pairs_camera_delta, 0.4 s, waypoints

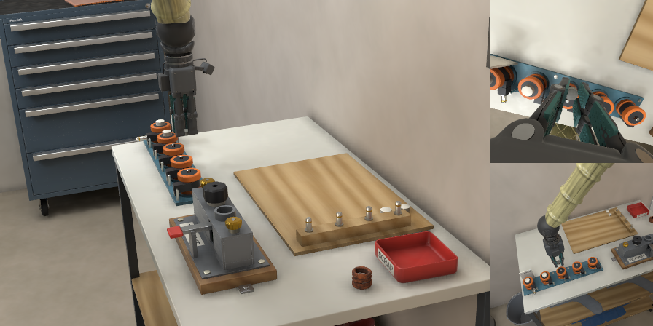R -140 -86 1790, 5 93 37, 28 35 -90, 18. Camera 686, -6 -92 -38

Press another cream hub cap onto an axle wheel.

position x=-14 y=+6 z=-3 rotation rx=+0.0 ry=+0.0 rz=+0.0 grip=-18
